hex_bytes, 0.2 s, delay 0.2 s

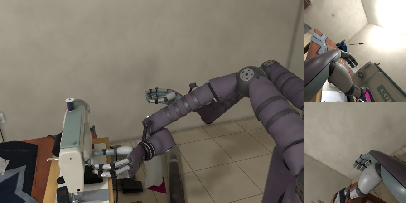R -13 532 1123, -99 0 -17, -17 6 98, 70, tips 15 -1 140, 21 85 141, 4 84 141, -13 85 136, -27 88 121. L -167 540 691, -99 0 -17, -17 12 98, 71, tips 15 1 140, 24 -85 140, 6 -85 141, -9 -32 70, -22 -32 62. Camera 1512, 0 44 90, 100 0 0

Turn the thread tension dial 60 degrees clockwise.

8008008008008008006178008008008008008008008008008008008008008008008927F7639800800800608800800800800800800800800800800800800800800800
